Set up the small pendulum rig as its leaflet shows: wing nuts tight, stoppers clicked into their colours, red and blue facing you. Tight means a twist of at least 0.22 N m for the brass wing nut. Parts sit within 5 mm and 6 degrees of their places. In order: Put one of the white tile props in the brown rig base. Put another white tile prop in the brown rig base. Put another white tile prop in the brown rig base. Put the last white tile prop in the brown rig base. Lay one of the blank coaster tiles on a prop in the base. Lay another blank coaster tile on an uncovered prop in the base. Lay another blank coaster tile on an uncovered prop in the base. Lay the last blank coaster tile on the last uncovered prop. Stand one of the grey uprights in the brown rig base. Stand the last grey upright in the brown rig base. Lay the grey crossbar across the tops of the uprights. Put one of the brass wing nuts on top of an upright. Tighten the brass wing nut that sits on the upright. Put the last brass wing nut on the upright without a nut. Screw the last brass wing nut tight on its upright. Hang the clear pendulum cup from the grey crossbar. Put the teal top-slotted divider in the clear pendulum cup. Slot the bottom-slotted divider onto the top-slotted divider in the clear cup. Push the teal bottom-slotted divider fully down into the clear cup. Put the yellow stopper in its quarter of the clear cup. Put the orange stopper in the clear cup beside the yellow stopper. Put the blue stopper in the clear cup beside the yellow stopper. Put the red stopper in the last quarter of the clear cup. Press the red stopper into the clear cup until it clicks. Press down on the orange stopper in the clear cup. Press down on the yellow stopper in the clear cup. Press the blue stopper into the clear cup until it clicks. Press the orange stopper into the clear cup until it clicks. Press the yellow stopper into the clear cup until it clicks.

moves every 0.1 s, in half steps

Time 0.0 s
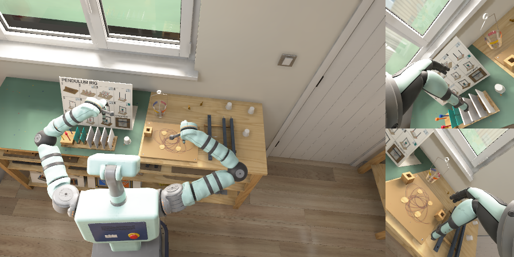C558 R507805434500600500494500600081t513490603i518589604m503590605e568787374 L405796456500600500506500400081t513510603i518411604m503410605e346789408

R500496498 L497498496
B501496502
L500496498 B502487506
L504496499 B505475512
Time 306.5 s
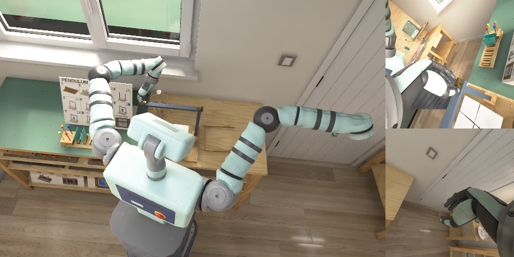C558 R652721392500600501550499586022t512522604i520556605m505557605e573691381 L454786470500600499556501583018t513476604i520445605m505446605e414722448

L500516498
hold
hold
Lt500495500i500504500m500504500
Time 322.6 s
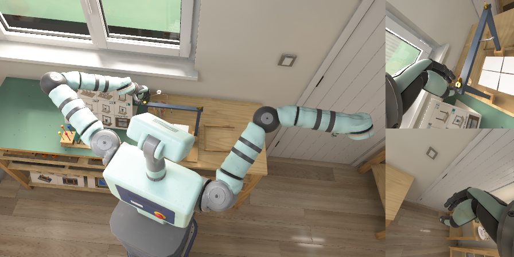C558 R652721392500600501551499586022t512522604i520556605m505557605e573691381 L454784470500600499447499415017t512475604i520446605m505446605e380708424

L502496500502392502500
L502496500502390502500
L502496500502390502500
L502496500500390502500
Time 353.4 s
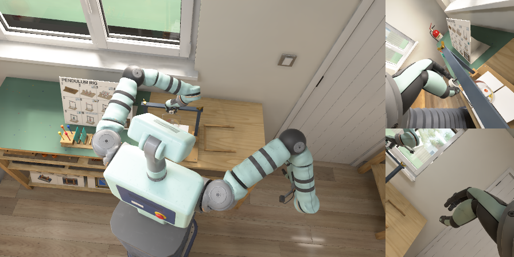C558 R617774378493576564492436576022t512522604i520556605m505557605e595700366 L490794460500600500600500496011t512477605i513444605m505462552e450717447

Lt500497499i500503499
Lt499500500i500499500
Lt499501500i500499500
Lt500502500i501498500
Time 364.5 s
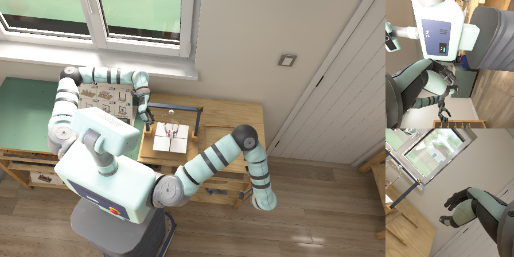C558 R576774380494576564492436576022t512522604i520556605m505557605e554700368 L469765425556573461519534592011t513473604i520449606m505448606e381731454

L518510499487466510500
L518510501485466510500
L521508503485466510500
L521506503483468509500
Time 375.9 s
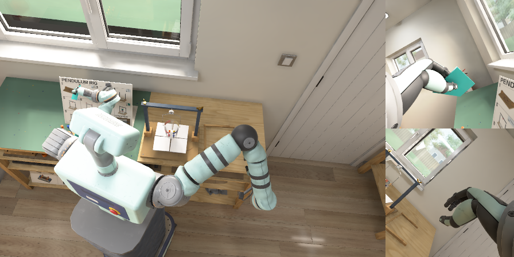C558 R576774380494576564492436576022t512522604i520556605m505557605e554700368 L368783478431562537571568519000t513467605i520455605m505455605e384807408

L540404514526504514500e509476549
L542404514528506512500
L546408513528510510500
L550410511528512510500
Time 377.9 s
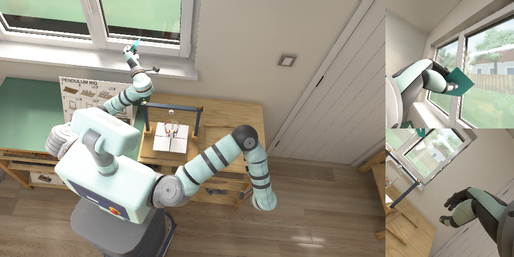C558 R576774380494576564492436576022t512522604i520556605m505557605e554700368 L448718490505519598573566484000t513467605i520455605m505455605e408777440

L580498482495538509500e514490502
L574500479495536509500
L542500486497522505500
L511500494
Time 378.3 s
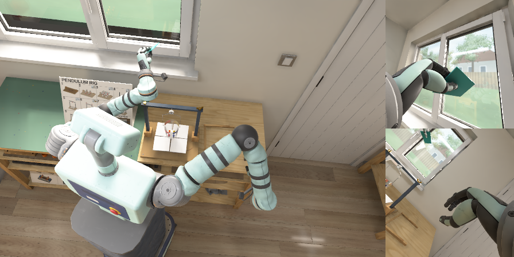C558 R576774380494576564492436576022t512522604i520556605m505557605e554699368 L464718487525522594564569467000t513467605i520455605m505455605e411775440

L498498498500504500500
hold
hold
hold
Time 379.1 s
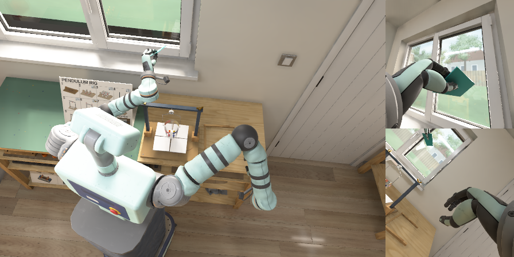C558 R576774380494576564492436576022t512522604i520556605m505557605e554700368 L472719484536525590557570457000t513467605i520455605m505455605e413775440

L576512465494536511500e512490500
L575516461494536511500e512494498
L573520457492536511500e514496496
L568526454492536513500e514500496
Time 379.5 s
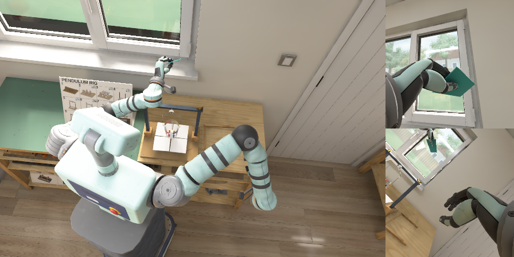C558 R576774380494576564492436576022t512522604i520556605m505557605e554699368 L490724475555534576537572441000t513467605i520455605m505455605e416773439

L565530448490536514500e513502494
L563534444488534514500e511500494
L560538441488534514500e505486505
L557544437488534514500e503488506
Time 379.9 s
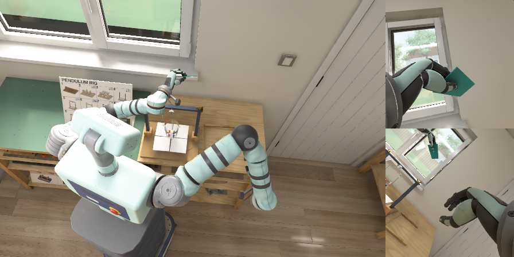C558 R576774380494576564492436576022t512522604i520556605m505557605e554699368 L505733463568546557513569429000t513467605i520455605m505455605e418773439

L553548436486534516500e510500497
L547552434486532516500e508496499
L542556431484530516500e505490503
L536560430485530518500e506498497
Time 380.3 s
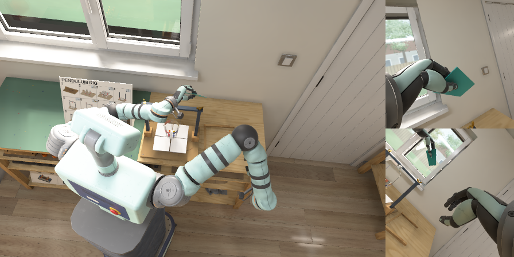C558 R576774380494576564492436576022t512522604i520556605m505557605e554699368 L516746448572560535487561422000t513467605i520455605m505455605e420772438

L530566429483528519500e508510489
L524570430483524519500e510518484
L517572435483520519500e509522480
L509576438483516521500e507526477
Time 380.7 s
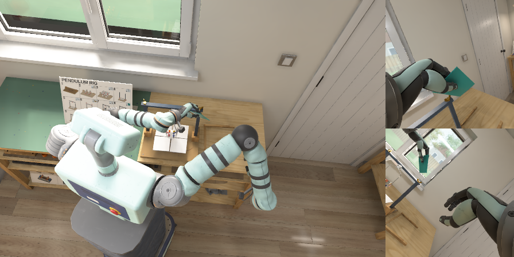C558 R576774380494576564492436576022t512522604i520556605m505557605e554700368 L521763432567573515466548419000t513467605i520455605m505455605e422775435

L501580441483514523500e506528475
L494586446483508523500e502532473
L485590456485500524500e500536470
L476590471492492525500e497538466
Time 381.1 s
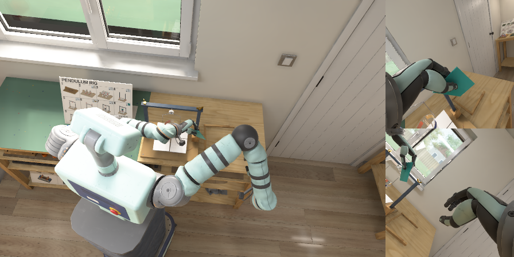C558 R576774380494576564492436576022t512522604i520556605m505557605e554699368 L519783422553585504457532416000t513467605i520455605m505455605e423783429

L465590485498484525500e493542465
L457582496502478524500e489540465
L453572509507474523500
L450558519513472520500
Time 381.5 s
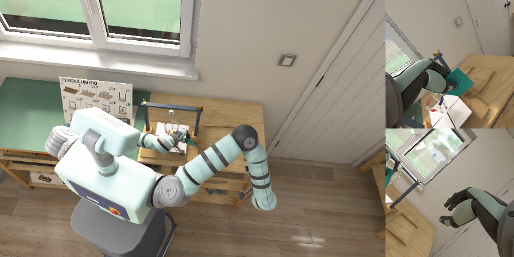C558 R576774380494576564492436576022t512522604i520556605m505557605e554699368 L510802422536592515467528410000t513467605i520455605m505455605e420792421

L449546526519472517500
L452532529522472515500
L452520531524474513500
L452512529526474510500e488514488
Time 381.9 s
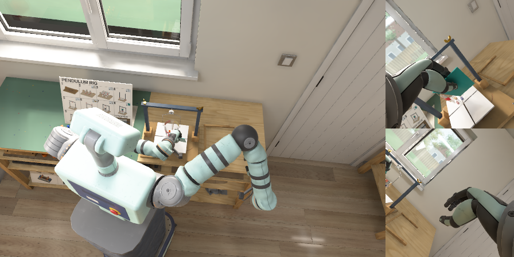C558 R576774380494576564492436576022t512522604i520556605m505557605e554699368 L499809429521591536481540410000t513467605i520455605m505455605e416798415

L452504529530474510500e488514488
L453498527529476508500e489516481
L455496525529478508500
L466494519525484506500
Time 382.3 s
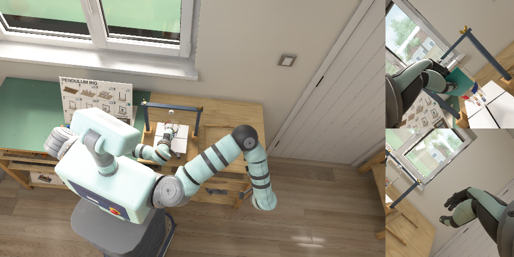C558 R576774380494576564492436576022t512522604i520556605m505557605e554699368 L489809436508582557493557418000t513467605i520455605m505455605e413801412

L483496509
hold
L498496498500498500500
L498496498
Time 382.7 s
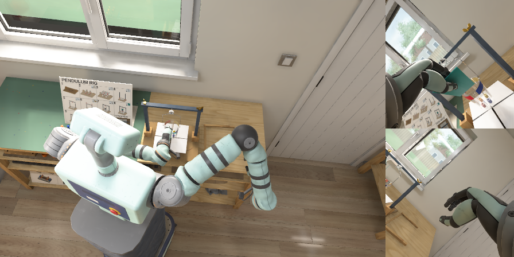C558 R576774380494576564492436576022t512522604i520556605m505557605e554700368 L488808437506580559495560420000t513467605i520455605m505455605e413801411

hold
hold
R531490491486508500500
R567486486474516500500
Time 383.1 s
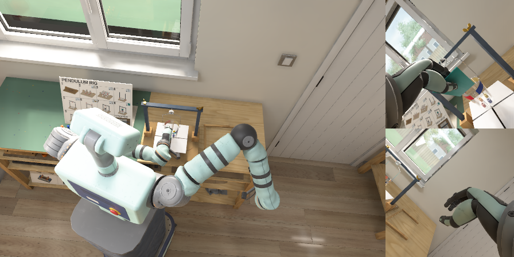C558 R582773378496581559496441581022t512522604i520556605m505557605e553699369 L488808437506580559495560420000t513467605i520455605m505455605e413801411

R579484486469520498500
R579482486469520496500
R579476486469522494500
R579472488471524492500
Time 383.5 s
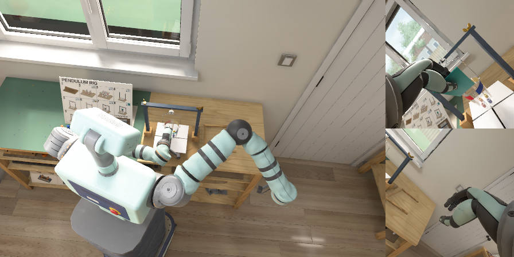C558 R600770375505592538508462592022t512522604i520556605m505557605e551702375 L488808437506580559495560420000t513467605i520455605m505455605e413801411

R579466490472524490500
R580464492474524488500
R580462494475526483500
R581458498477526481500
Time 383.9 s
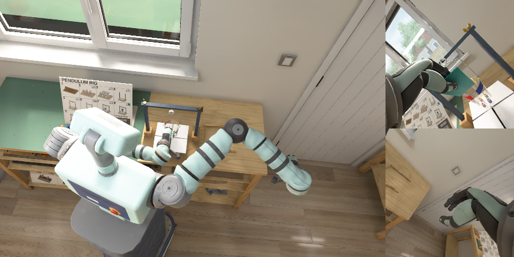C558 R619763373519597517522479595022t512522604i520556605m505557605e549708380 L488808437506580559495560420000t513467605i520455605m505455605e413801411

R578452507479526481500
R576448511480526477500
R573446518484524474500
R572444524486524472500
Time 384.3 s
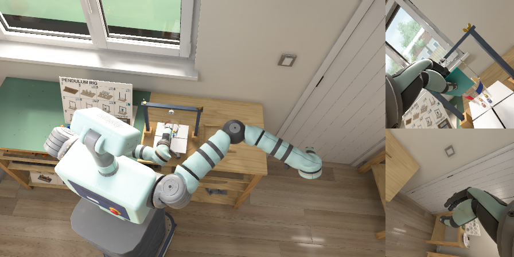C558 R637752376535594499537487592022t512522604i520556605m505557605e549715383 L488808437506580559495560420000t513467605i520455605m505455605e413801411

R569442532487522469500
R565442541489520467500
R560444550493518465500
R555448557496516462500
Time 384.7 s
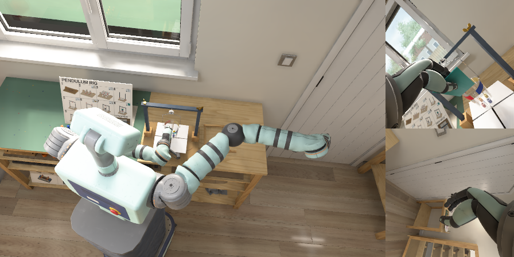C558 R652740385554583486547484587022t512522604i520556605m505557605e550722384 L488808437506580559495560420000t513467605i520455605m505455605e413801411

R548454568498512462500
R542460577500508460500e501536506
R535470584504506459500
R527482587506502461500
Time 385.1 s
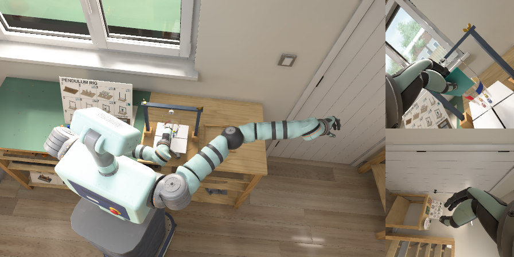C558 R662733403574565483546470584022t512522604i520556605m505557605e551729385 L488808437506580559495560420000t513467605i520455605m505455605e413801411

R517500590508496460500
R511514589508494460500
R506528580511490462500
R500540567511488462500
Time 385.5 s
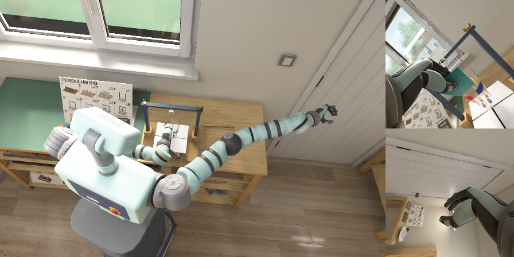C558 R665737421590543491531454583022t512522604i520556605m505557605e551741384 L488808437506580559495560420000t513467605i520455605m505455605e413801411

R495542549509486462500
R491538534507486465500
R486530526507484465500
R477520524503482465500
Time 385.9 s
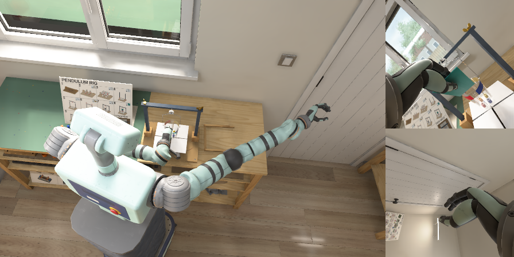C558 R664743430598519502510444582022t512522604i520556605m505557605e555757375 L488808437506580559495560420000t513467605i520455605m505455605e413801411

R469516525499478466500
R461512526499476468500
R455512525498476470500
R448504530498474470500
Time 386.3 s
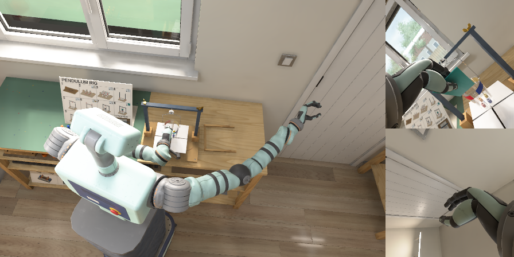C558 R657745437598496517484446582022t512522604i520556605m505557605e563762361 L488808436506580559495560420000t513467605i520455605m505455605e413801411

R442504533498472472500
R442504531498472474500
R460500518498480484500
hold
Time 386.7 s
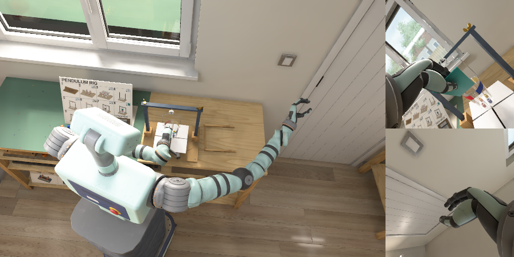C558 R648746443593483532464450579022t512522604i520556605m505557605e565761356 L488808437506580559495560420000t513467605i520455605m505455605e413801411

R494496499500498498500
hold
hold
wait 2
R493492497
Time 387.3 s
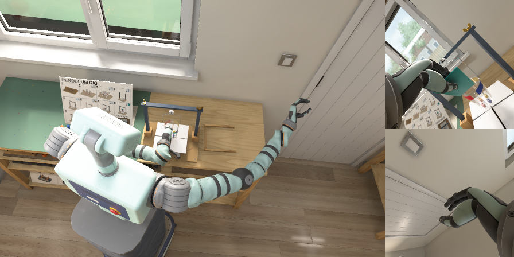C558 R648746443593482533463451579022t512522604i520556605m505557605e565761356 L488808437506580559495560420000t513467605i520455605m505455605e413801411

R492492497
hold
hold
R468502515499488490500
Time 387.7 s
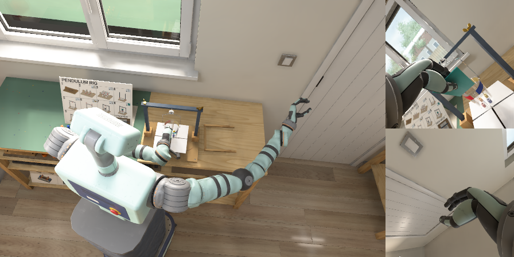C558 R647746443593482533463451579022t512522604i520556605m505557605e565762356 L488808437506580559495560420000t513467605i520455605m505455605e413801411

R440506529497474480500
R428512531497470478500
R425516529495468481500
R423518527495466482500
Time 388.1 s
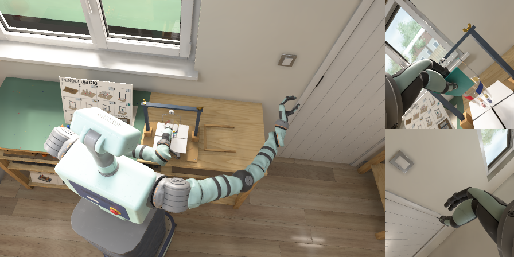C558 R633749450581471551441459570022t512522604i520556605m505557605e565762354 L488808437506580559495560420000t513467605i520455605m505455605e413801411

R419518526495466482500
R417522524495466482500
R416526520496464484500
R415530514494464487500
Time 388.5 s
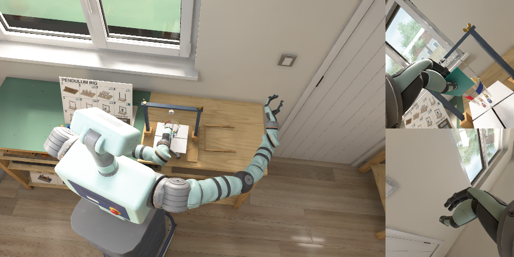C558 R616755456561464570421470553022t512522604i520556605m505557605e565763353 L488808437506580559495560420000t513467605i520455605m505455605e413801411

R417530510492464489500
R416532508492462489500
R416534504492462489500e499492508
R417536500491464491500
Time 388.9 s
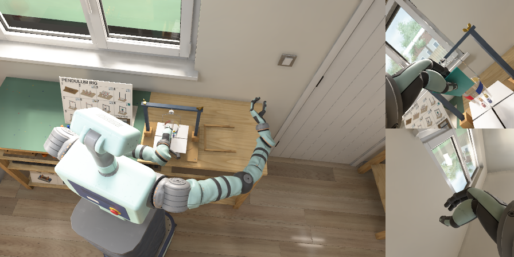C558 R597763459537464586407479531022t512522604i520556605m505557605e565763353 L488808437506580559495560420000t513467605i520455605m505455605e413801411

R419536496489464492500
R418538492489462492500
R422538489489462494500
R423540485487464496500
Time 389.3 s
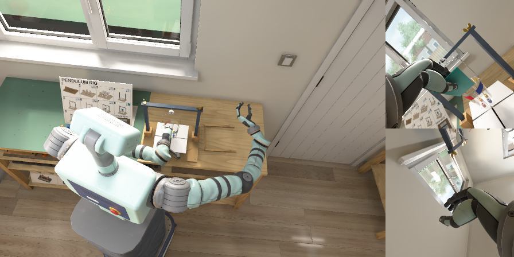C558 R579772458511470595401485507022t512522604i520556605m505557605e565763353 L488808437506580559495560420000t513467605i520455605m505455605e413801411

R426540480485464496500
R428540478485464496500
R430540476485464496500
R431540474483466496500
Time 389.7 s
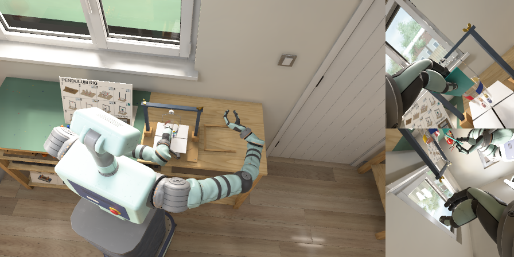C558 R564783453485481597402487483022t512522604i520556605m505557605e565764354 L488808437506580559495560420000t513467605i520455605m505455605e413801411

R435538471483466496500
R441538468481466497500
R442538466479466497500
R442536464479466497500
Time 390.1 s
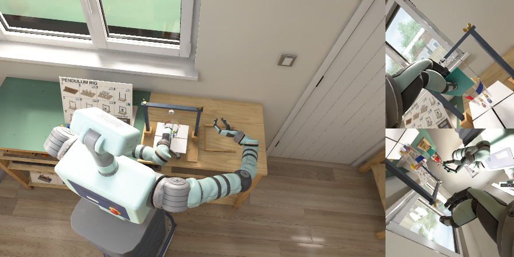C558 R550792446462495592409485461022t512522604i520556605m505557605e564764355 L488808437506580559495560420000t513467605i520455605m505455605e413801411

R444536464479468497500
R450534463477468497500
R456532462477470497500
R460530459475470498500
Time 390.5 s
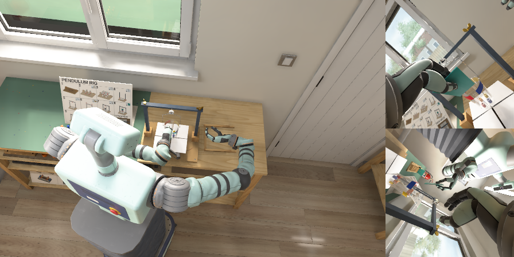C558 R539801438442510581420479444022t512522604i520556605m505557605e563764357 L488808437506580559495560420000t513467605i520455605m505455605e413801411

R460530459475470498500
R460530459475472498500
R462528463477474497500e493498521
R476514477486482498500
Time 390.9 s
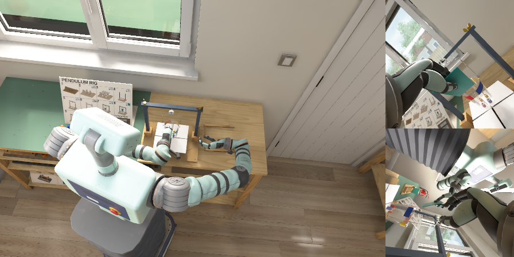C558 R531809429427524564432468434022t512522604i520556605m505557605e562764360 L488808437506580559495560420000t513467605i520455605m505455605e413801411

R491502491
hold
hold
hold
hold
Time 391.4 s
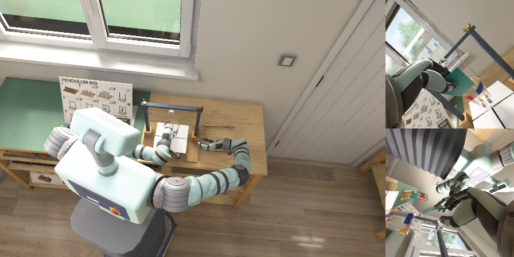C558 R530810428425525561434467432022t512522604i520556605m505557605e562764361 L488808437506580559495560420000t513467605i520455605m505455605e413802411

hold
R498498500
hold
hold
hold
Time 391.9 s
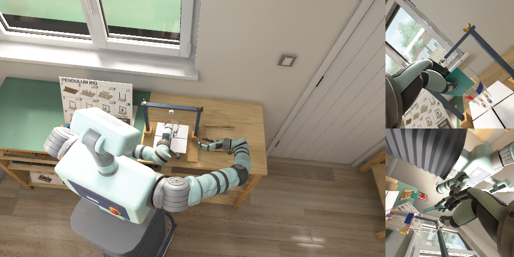C558 R530810428425525561434467432022t512522604i520556605m505557605e562764361 L488808437506580559495560420000t513467605i520455605m505455605e413802411

L498500516496500501500
L501502532492498503500
L502500540488496504500
L502500540484496504500
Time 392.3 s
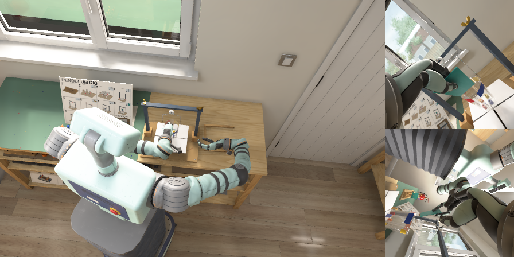C558 R530810428425525561434467432022t512522604i520556605m505557605e562764361 L489810444503584554495554416000t513467605i520455605m505455605e414800414

L502502538482498503500e507482523
L501506536480500503500
L501516532480500503500
L500524526480500501500
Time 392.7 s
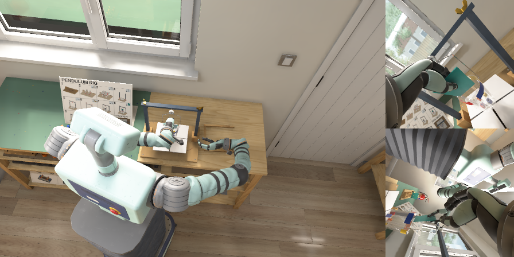C558 R530810428425525561434467432022t512522604i520556605m505557605e562764361 L490813451500591540494540409000t513467605i520455605m505455605e414797418

L499528520480500501500
L498530514482500501500
L498528514482500501500
L499522518480500501500
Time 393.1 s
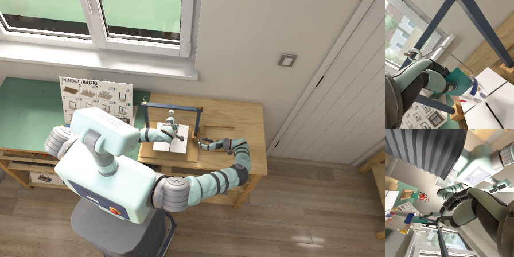C558 R530810428425525561434467432022t512522604i520556605m505557605e562764361 L490820455499596526494526404000t513467605i520455605m505455605e414796420

L499516520480500501500e503484518
L499512520480500501500
L499508522480500501500
L499506520482502501500
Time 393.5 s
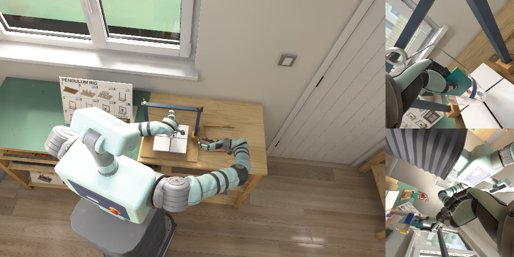C558 R530810428425525561434467432022t512522604i520556605m505557605e562764361 L490824459498599511494511401000t513467605i520455605m505455605e415793423

L497502510490500499500
L496498503496500499500
hold
hold
hold
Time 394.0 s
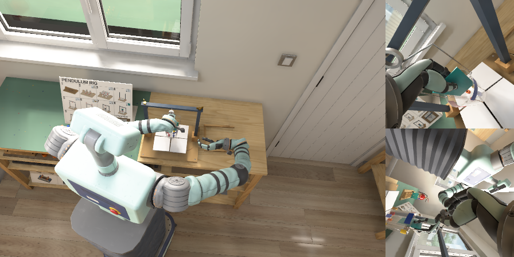C558 R530810428425525561434467432022t512522604i520556605m505557605e562764361 L490824460498600508494508400000t513467605i520455605m505455605e415792424

hold
L498496498498498500500
hold
hold
L496498499
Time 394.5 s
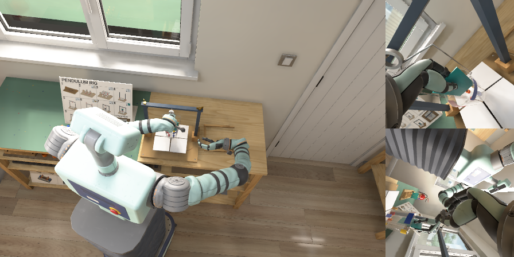C558 R530810428425525561434467432022t512522604i520556605m505557605e562764361 L490824460498600507495507400000t513467605i520455605m505455605e416792424

L494498499
L492498499
L492498499
hold
